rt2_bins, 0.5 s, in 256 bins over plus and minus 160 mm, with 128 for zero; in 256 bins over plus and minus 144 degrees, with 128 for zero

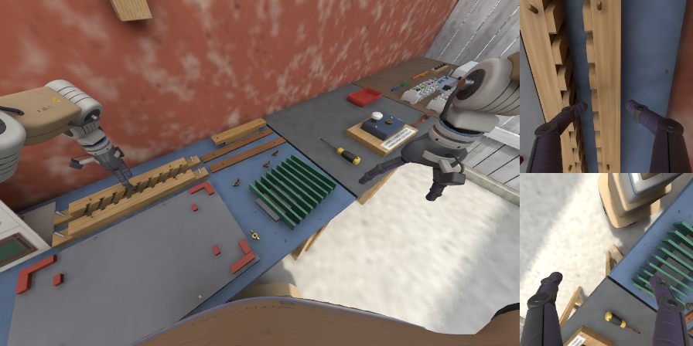R 307 -362 189, 0 0 -100, 42 91 0, 126, tips 0 -74 146, 0 74 147. L 519 408 48, -1 0 -100, 87 48 -1, 56, tips 0 37 146, 0 -36 147. Base. Camera 98 -8 530, 64 -7 -76, -10 -99 0

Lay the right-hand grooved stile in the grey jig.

0 128 128 128 128 128 128 0 128 128 128 128 128 128 128 128 121 128 128 128 207 128 105 121 128 160 116 128 128 128
